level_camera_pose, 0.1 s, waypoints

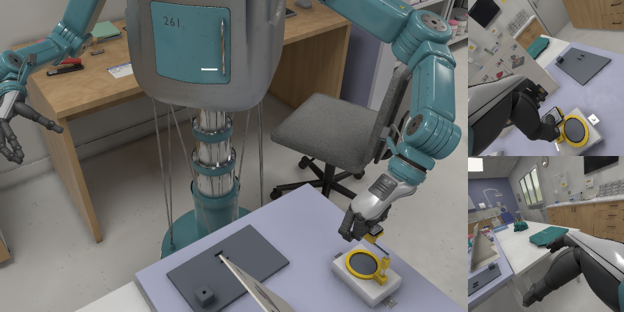R -439 570 764, 74 57 -37, -41 -6 -91, 96, tips 15 -12 123, 21 106 124, 4 106 125. L 235 625 542, 2 100 3, 82 -3 57, 21, tips 17 -22 106, 17 -72 108, 6 -43 74. Base. Camera 1594, -1 63 78, 100 1 0
R390642441574557463459494409096t500500500i500500500m500500500 L559656386502600503582497557021t500500500i500500500m500500500 B500500500

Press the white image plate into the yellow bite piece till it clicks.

L559658386503600502582497557021t500500501
